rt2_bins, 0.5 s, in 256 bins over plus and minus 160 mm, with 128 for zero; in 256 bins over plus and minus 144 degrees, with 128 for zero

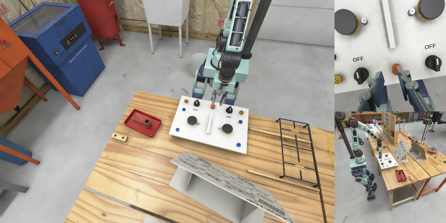R 346 13 988, 0 0 -100, 8 -100 0, 30. Base. Camera 940 -48 1717, -52 -22 -82, -29 95 -6

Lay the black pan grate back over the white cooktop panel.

0 155 215 132 128 128 147 200 128 128 128
